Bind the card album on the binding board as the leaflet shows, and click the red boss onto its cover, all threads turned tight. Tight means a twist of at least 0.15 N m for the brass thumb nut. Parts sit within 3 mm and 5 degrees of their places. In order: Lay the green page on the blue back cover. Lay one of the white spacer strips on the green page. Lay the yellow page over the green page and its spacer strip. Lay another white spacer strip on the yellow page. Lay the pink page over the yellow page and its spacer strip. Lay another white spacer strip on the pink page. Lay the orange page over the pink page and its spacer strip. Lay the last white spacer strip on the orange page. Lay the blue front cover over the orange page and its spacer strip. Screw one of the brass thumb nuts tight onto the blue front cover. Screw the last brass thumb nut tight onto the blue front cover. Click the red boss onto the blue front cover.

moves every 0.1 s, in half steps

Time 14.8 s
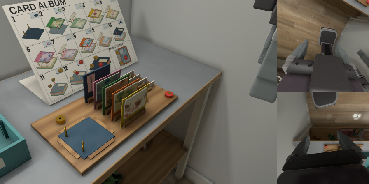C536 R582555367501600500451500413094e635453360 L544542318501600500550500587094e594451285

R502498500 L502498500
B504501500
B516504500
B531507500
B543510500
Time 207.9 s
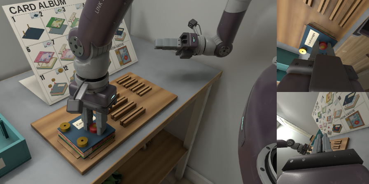C536 R516580427400500491494570571008e581512419 L477605351500600500593500462026e511492327

L502492498
hold
hold
hold
hold
L502498498
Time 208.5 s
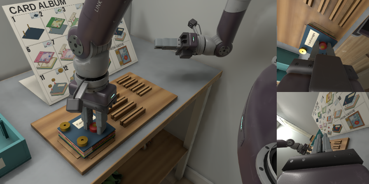C536 R516580427400500491494570571008e581512419 L477605351500600500593500462026e511492327

L502502498500500500516
hold
L500502498
hold
hold
L502498498
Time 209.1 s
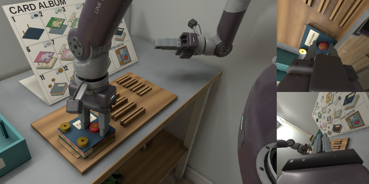C536 R516580427400500491494570571008e581512419 L477606351500600500593500462042e511492327

L502492498
L502476498
L502458498
L509440493
L517430485
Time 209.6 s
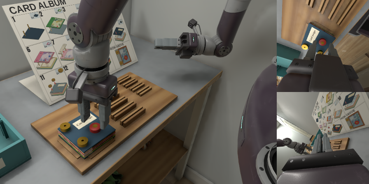C536 R516580427400500491494570571008e581512419 L478597350500600500593500462042e515487324

L522432480
L524442478
L515466485
L506488495
hold
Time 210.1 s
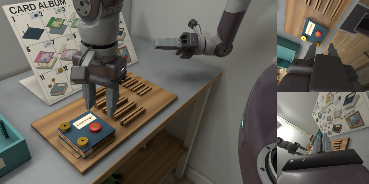C536 R516580427400500491494570571008e581512419 L482586347500600500593500462042e522479319

hold
hold
hold
hold
hold
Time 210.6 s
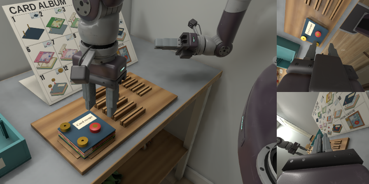C536 R516580427400500491494570571008e581512419 L482586347500600500593500462042e522479319

hold
hold
hold
hold
hold
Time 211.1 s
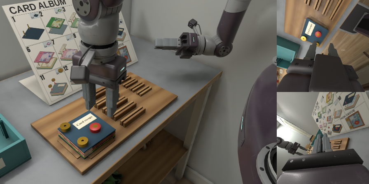C536 R516580427400500491494570571008e581512419 L482586347500600500593500462042e522479319

done
